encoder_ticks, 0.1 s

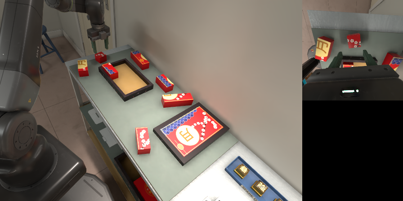R joints -32 61 52 0 68 -48, 661 295 107, 0 0 -100, 98 -18 0, 65. Torso joints 479. Camera 54 -411 668, 60 33 -73, 57 -82 9
1688,2738,2636,2049,2817,1500,65,479

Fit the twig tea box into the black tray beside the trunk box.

1676,2766,2577,2049,2848,1495,65,480
